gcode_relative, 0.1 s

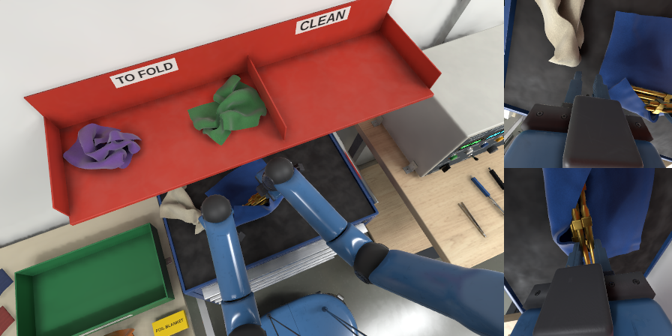R 578 -7 60, 19 6 -98, 94 27 20, 24. L 548 180 47, 20 6 -98, 29 -96 0, 24. Base. Camera 238 157 991, 42 -14 -90, -37 -93 -2

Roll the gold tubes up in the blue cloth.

T1 G91 G1 X2.7 Y-13.3 Z-0.2 A0.0 B0.0 C0.0 S0.0
